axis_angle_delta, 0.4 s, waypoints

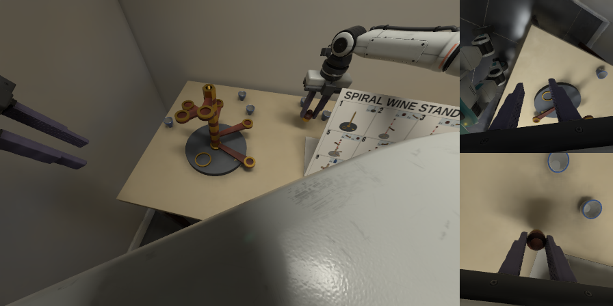R 455 -502 82, 0 0 -100, -52 -86 0, 35. L 430 193 259, -1 -29 -96, 100 -4 0, 47. Base. Head -23 57. Camera 134 -27 545, 50 -21 -84, -39 -92 0

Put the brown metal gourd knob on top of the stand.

right position: 1.2 11.3 9.3; rotation: 0.02 0.01 1.00 16.9; gripper: 2.5
left position: 0.0 0.0 0.0
base: 0.0 0.0 0.0
